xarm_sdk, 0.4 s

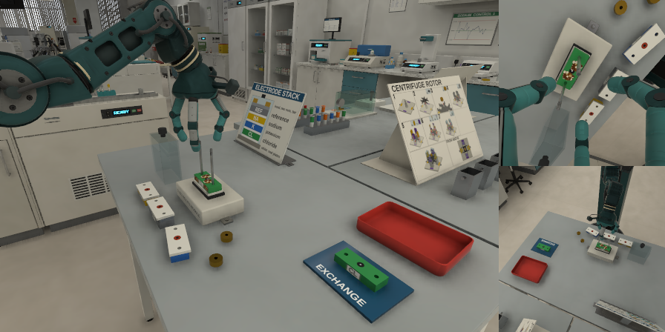R 538 175 180, -1 0 -100, -100 -5 1, 71, tips 0 -44 153, 38 22 152, -38 22 153. Base. Camera 343 -419 385, 44 80 -41, 88 -48 0
arm.set_servo_cartesian([538.2, 174.7, 180.0, 179.3, 0.0, -87.1])
arm.set_gripper_position(410)
arm.move_thumb(0.0, -44.0, 152.7)
arm.move_index(38.0, 22.0, 152.4)
arm.move_middle(-38.0, 21.9, 152.9)
base.move(0.0, 0.0, 0.0)

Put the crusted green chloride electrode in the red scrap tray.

arm.set_servo_cartesian([545.8, 182.7, 145.5, 180.0, 0.0, -86.3])
arm.set_gripper_position(408)
arm.move_index(37.6, 21.7, 152.0)
arm.move_middle(-37.7, 22.2, 152.9)
base.move(0.1, 0.0, 0.0)
